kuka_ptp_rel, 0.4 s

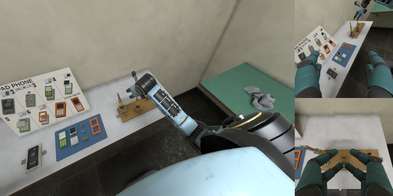R joints 12 14 -17 113 5 -86 111, 540 -185 187, 59 1 -81, 0 -100 -1, 27, tips 19 -22 131, 19 22 131, -19 9 127, -19 -9 127. L joints -23 30 64 131 -76 101 -152, 321 367 366, 56 -62 -55, -82 -50 -27, 112, tips 19 66 131, 19 -66 131, -19 -66 131, -19 66 131. Torso joints 810. Base. Head -28 52. Camera 118 -34 703, 54 -29 -79, -48 -88 0

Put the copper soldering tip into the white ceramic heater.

R: PTP_REL {A1 -0.02, A2 0.01, A3 -0.01, A4 0.06, A5 -0.01, A6 -0.02, A7 0.01}
R: GRIP(40.3)
R: SET_thumb({thumb_x 0.0, thumb_y -6.7, thumb_z -0.4})
R: SET_index({index_x 0.0, index_y 6.0, index_z 0.2})
R: SET_middle({middle_x 0.0, middle_y 11.8, middle_z 2.5})
R: SET_ring({ring_x 0.0, ring_y -12.0, ring_z 2.6})
L: PTP_REL {A1 -0.01, A2 -0.03, A3 0.05, A4 0.01, A5 0.03, A6 0.03, A7 -0.01}
